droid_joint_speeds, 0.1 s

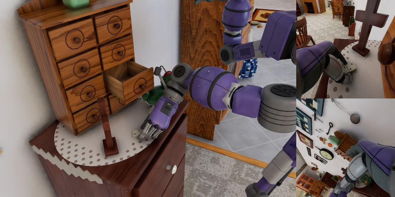R joints 26 53 82 130 -75 88 -88, 262 -364 343, 55 83 -1, 83 -55 3, 96, tips 15 -12 123, 21 106 124, 4 106 125, -13 107 122. L joints 109 -12 -97 59 -136 89 -33, 624 -134 15, 50 -28 -82, -50 -87 0, 17, tips 16 -24 125, 15 -70 125, 6 -43 74, -10 -40 66. Torso joints 482. Camera 769 439 564, -23 -78 -58, -95 32 -5

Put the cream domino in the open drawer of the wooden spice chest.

[0.00, 0.00, 0.00, 0.00, 0.00, 0.00, 0.00, 0.00, 0.000, 0.000, 0.000, 0.000, 0.000, 0.000, 0.000, 0.000, 0.000, 0.000, 0.000, 0.000, 0.00, 0.00, 0.00, 0.00, 0.00, 0.00, 0.00, 0.88, -0.004, -0.012, 0.000, 0.001, 0.017, 0.000, 0.000, 0.000, 0.000, 0.000, 0.000, 0.000, 0.000]
